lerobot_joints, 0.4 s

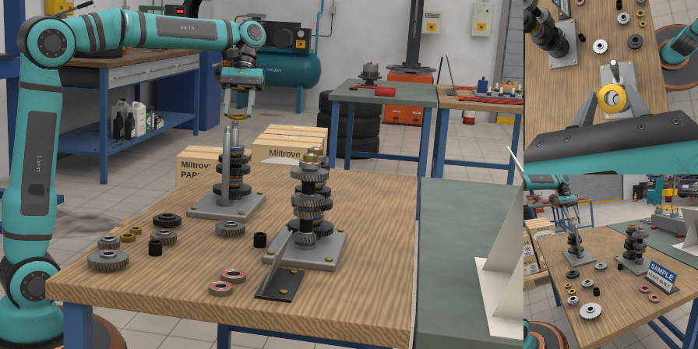R joints -42 1 92 -26 106 -55, 518 287 261, 5 -53 -85, -100 -8 -1, 51. Base. Camera 983 -1557 536, -20 95 -23, 97 22 5
{"j1.pos": -42.2, "j2.pos": 0.5, "j3.pos": 92.2, "j4.pos": -26.3, "j5.pos": 106.1, "j6.pos": -55.4, "grip.pos": 46, "forward.pos": 0.0, "left.pos": 0.0, "turn_left.pos": 0.0}

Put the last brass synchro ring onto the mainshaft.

{"j1.pos": -43.9, "j2.pos": 0.7, "j3.pos": 92.9, "j4.pos": -27.9, "j5.pos": 107.6, "j6.pos": -54.5, "grip.pos": 35, "forward.pos": 0.1, "left.pos": 0.0, "turn_left.pos": 0.0}
